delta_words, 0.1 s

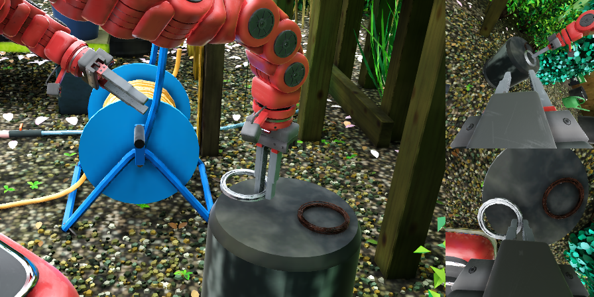R 102 477 799, 0 100 7, 82 4 -57, 11. L -139 395 968, 84 43 -32, 10 -71 -70, 38. Camera 857, 3 45 89, 100 -6 0

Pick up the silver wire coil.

R left 43 up 13 away 38 tipaway 12 ccw 1 tipleft 2 close 11 L right 0 tipaway 0
